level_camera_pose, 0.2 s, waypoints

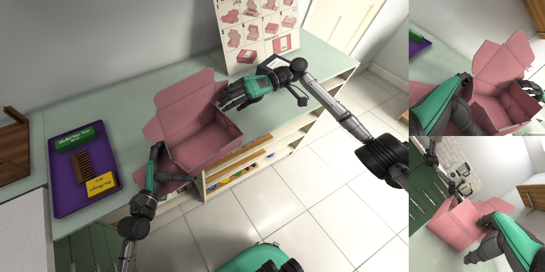R 85 478 433, -65 76 -2, -65 -58 -48, 78, tips 15 4 127, 21 94 127, 4 101 126, -13 99 121, -28 99 105. L -93 526 271, 78 22 59, 59 7 -81, 96, tips 16 31 112, 22 -125 111, 4 -124 114, -12 -122 113, -27 -114 95. Base. Camera 1464, -2 83 56, 100 3 0
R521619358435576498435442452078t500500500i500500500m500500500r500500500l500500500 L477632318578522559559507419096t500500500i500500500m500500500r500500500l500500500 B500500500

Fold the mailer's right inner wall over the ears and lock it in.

R518620357436577499434443451044t501529498i500486501m500492500r500498500l500499501 L477633318578521558559506419096i500501501l500499499
